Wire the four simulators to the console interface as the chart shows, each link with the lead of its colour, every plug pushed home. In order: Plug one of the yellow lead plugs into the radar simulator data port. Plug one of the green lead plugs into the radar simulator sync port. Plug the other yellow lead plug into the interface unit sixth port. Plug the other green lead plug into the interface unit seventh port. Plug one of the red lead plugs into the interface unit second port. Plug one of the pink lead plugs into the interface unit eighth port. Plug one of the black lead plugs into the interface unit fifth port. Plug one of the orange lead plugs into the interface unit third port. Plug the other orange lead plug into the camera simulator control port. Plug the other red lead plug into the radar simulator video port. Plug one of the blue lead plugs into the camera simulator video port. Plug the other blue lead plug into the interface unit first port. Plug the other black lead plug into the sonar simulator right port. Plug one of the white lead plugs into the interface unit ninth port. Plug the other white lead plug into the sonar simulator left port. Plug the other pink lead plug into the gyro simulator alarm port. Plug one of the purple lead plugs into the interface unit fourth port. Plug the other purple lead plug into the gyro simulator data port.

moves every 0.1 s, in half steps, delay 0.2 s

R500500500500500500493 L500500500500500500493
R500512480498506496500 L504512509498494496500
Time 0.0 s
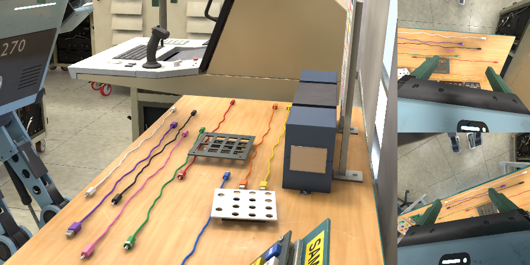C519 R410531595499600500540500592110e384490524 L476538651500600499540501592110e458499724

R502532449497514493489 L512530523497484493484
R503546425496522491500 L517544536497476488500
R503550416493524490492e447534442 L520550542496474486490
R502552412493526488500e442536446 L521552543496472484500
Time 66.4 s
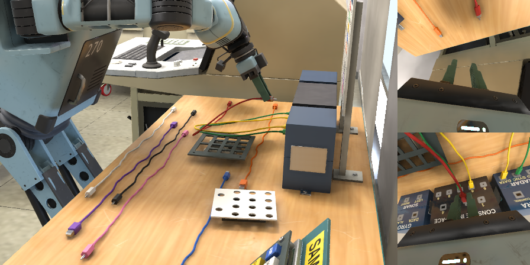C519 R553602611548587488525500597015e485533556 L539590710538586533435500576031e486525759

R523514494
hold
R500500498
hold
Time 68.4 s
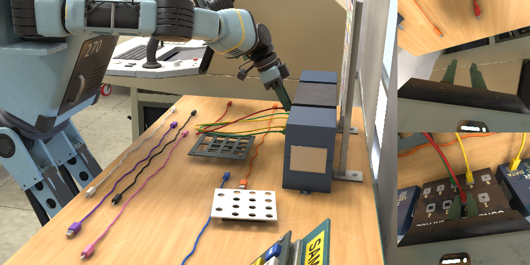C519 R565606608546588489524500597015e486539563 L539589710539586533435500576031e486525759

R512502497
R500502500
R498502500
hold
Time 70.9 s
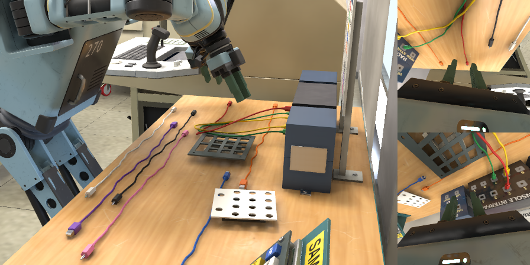C519 R527592578543586473554499584032e471521526 L510600655526586544414500551031e517526699

R451492409500526500500 L451514409500484500500e491504389
R448500408499524502500 L449520410500484502500e487524398
R450496407500524500500 L451520409498484500500e480528404
R450496407500524500500 L454526417498486500500
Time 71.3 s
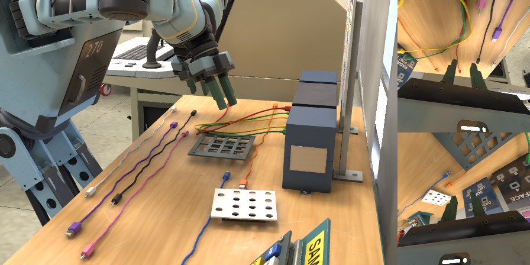C519 R515592557536587466569500572032e459520512 L499604635520586547408500539031e516528674

R448498408500524500500 L464546439498488500500
R448498408498524500500 L477566467498492500500
R451496409499524502500 L492566492500496500500
R451496409500524502500e418506461 L500550506
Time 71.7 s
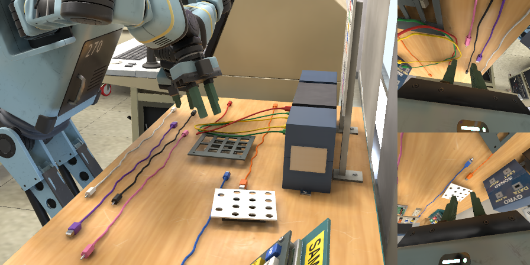C519 R505591539531587461580499560032e443521499 L491612622515586548405500531031e511537659

R449498410500524500500 L502528508
R449496410500524500500
R452496415498522500500
R459498428498518500500
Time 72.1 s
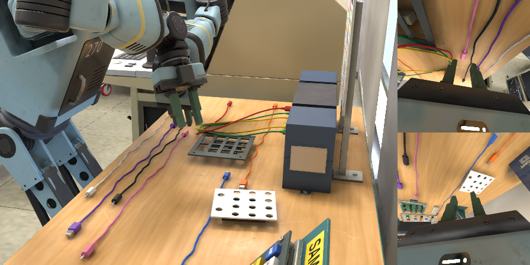C519 R493591519523587456589499545032e424525491 L491621623515586548405500530031e511541659

R477500458500512500500
hold
hold
hold
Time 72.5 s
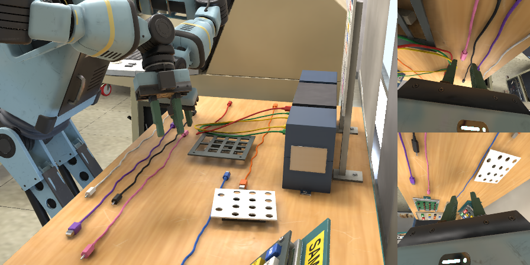C519 R486590507518587454594499535032e414528489 L491621622515586548405500530031e511541659

L502516501500500500496
L505534505498500500492
R500500500 L506540507
L506534507
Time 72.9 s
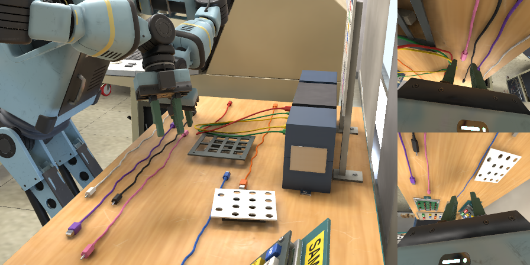C519 R486590507518587454594499535032e415528489 L491623623515586548405500530025e511543659

L503522505
hold
hold
L500500500500500500476
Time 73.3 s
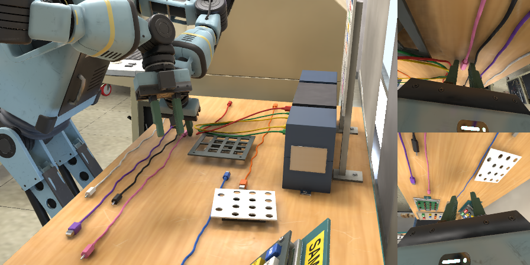C519 R486590507518587454594500535032e415528489 L492629624515587548405500530023e511546660

hold
hold
hold
hold
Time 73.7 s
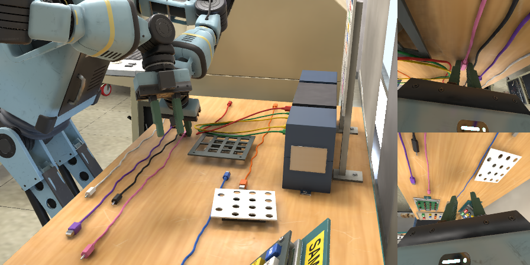C519 R486590507518587454594499535032e415528489 L492629624515587548405500530014e511546660

hold
L500474500
L500444500
L505420497500504500500
L513408495500510500500
L526422487502522500500
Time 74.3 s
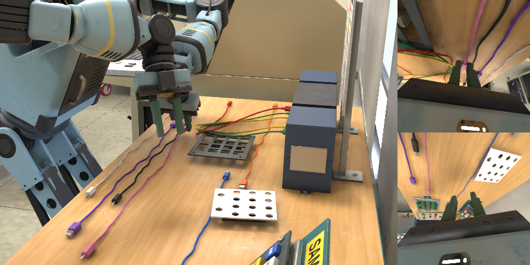C519 R487590507518587454594499535032e415528489 L492621624515587547405500531014e512540661

L537446483502532500500
L542468479500536500500
L542480479500536500500
L542486479500536500500
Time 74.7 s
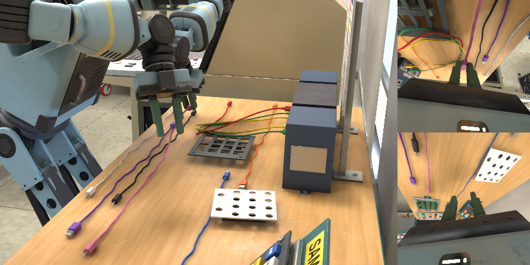C519 R486590507518587454594499535032e415528489 L499606621524587544412500548014e512530663

L542486477500538498500
L544486477500538498500
L542486479500536500500
L542486479500536500500
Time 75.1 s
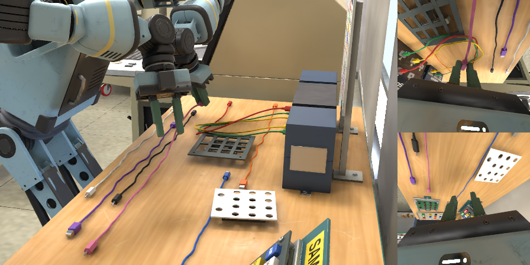C519 R486590507518587454594499535032e415528489 L509602615537587534432500573014e512527663

L542486477500536500500
L542486479500536500500
L544486479498538500500e502480518
L544488479498538499500
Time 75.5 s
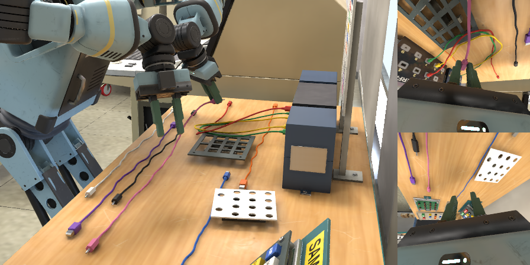C519 R486590507518587454594499535032e415528489 L517600611543587525451499587014e513523666

L544492477500536498500
L546494476500536500500
L548496476500536500500
L551502475500538500500
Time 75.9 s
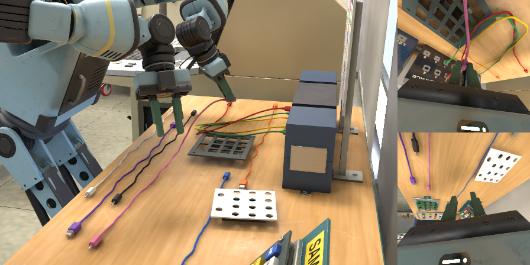C519 R486590507518587454594499535032e415527489 L528597605549587509481500598014e513521670

L555508474498538500500
L561522472498536500500
L565536471500534500500
L560550475500526500500
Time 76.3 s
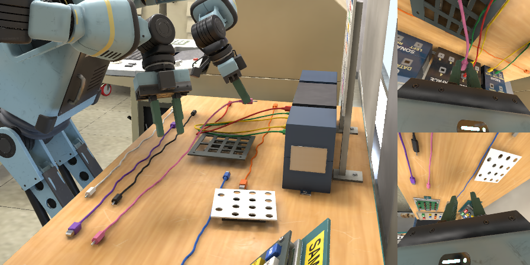C519 R486590507518587454594499535032e415527489 L539598600550587497506500600014e515524673

L549558480500518500500
L535560485500510500500
L527558491498504500500
L519554495
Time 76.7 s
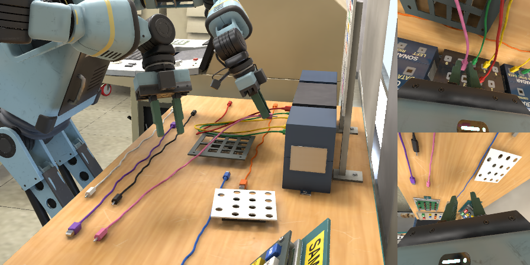C519 R487590507518587454594500535032e415527489 L551610595548587489524500597014e515533671

L514546497
L507526496
hold
L500500500
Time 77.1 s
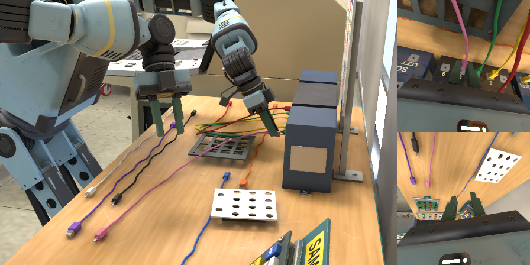C519 R487590507518587454594500535032e415527489 L555620594548587487525500597014e514540668

hold
hold
L508500500502502500500
L515500500
L516500498
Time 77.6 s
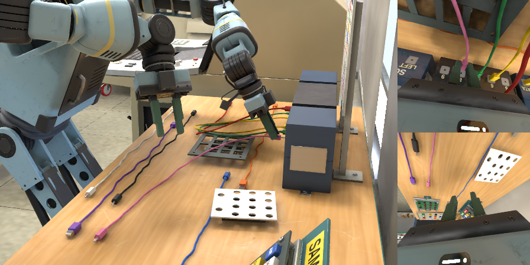C519 R487590507518587454594499535032e415527489 L556621594548587487525500597014e514541668

L514500497500500498500
L512500497
L512500497
L512500497
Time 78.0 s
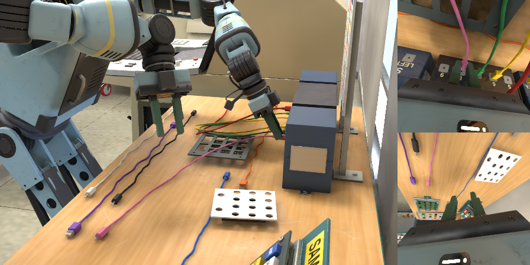C519 R487590507518587454594499535032e415527489 L559621594548587488526500597014e514541667

L514500497
L517502496
L523502494
L526502496
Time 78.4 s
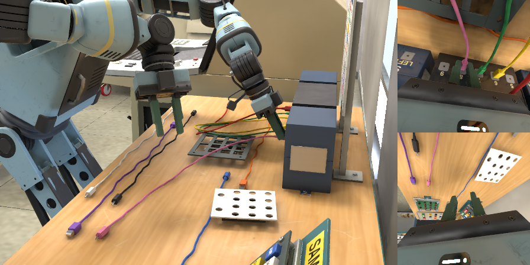C519 R486590507518587454594499535032e415527489 L561620593548587488526500597014e513542666

L530502495
hold
L520502497
L510502500
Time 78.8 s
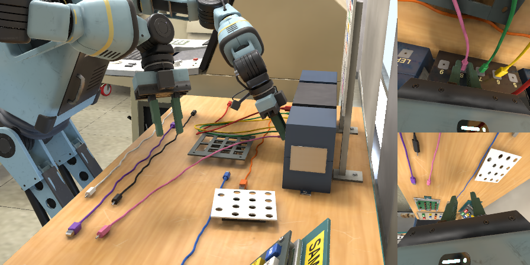C519 R486590507518587453594499535032e415527489 L563620592547588488525499597014e513543665

L500502502
L496502501
hold
hold
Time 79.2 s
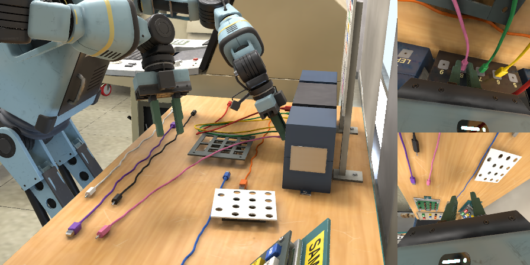C519 R487590507518587454594500535032e415527489 L562621593548587488526500597014e513542666

L498500500500500502511
hold
hold
hold
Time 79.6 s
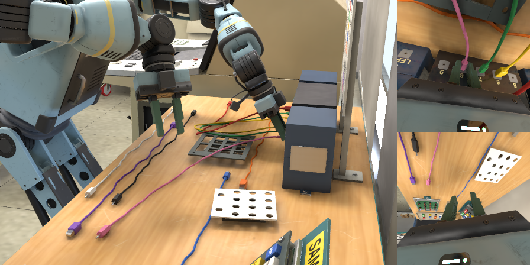C519 R487590507518587454594499535032e415527489 L562621593548587488526500597025e513543666

L498496500
L486482503
L473462507500500500503
L459442510
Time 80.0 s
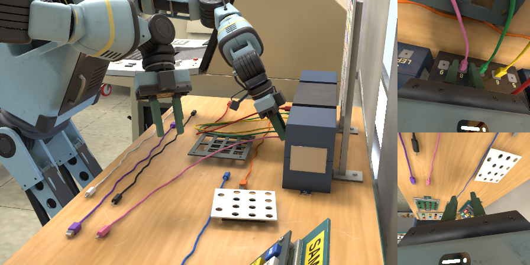C519 R487590507518587454594500535032e415527489 L561619593548587488526500597025e514541667

L450426515
L443422520500496500500e503428528
L441428527500490500503e500436525
L440444542502480500500e499448527
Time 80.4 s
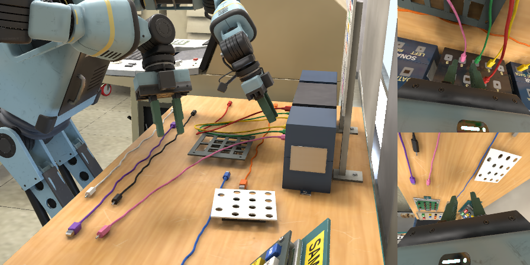C519 R487590507518587454594499535032e415527489 L550604596549587488525500597028e515528673

L442464556502470500500
L451480560500466500500
L459492560500464502500
R500500500 L464500561500464502500
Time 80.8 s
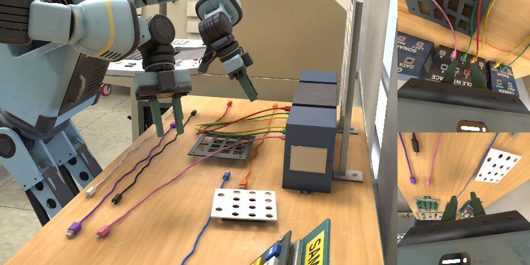C519 R486590507518587454594499535032e415528489 L538595607551586497506500600031e515519679

L463500559500464500500
L463500559502464500500
L463502559502464501500
L463502559500464502500
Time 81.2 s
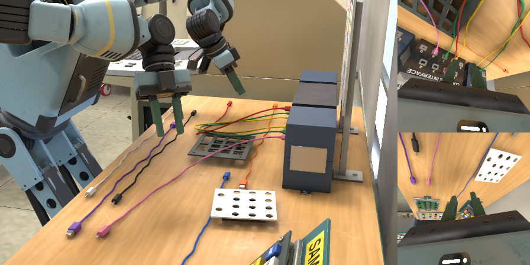C519 R486590507518587454594499535032e415528489 L530595620550586511479500598031e515517683

L463502559500464500500
L463504557500464500500
L465506556502464500500e502498516
Re500492502 L465508558502466500500e500496515
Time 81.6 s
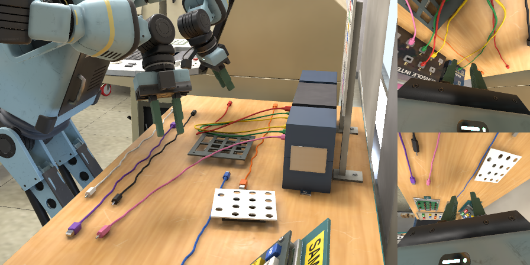C519 R486590507518587454594499535032e415528489 L520595634544586525450500586031e516518687

L463508559500466500500
L463510559500464500500
L463518557500464502500
L465516556500464502500
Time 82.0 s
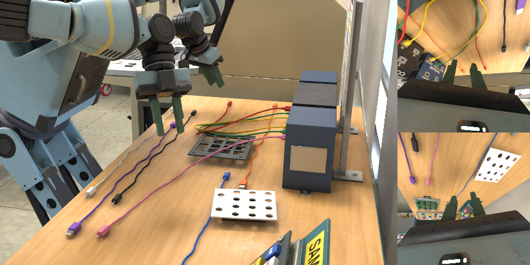C519 R486590507518587454594500535032e415527489 L512598647536586536429501570031e516518692

L465518556500466500500
L463522559500466500500
L463524559500464500500
L464528561502464501500
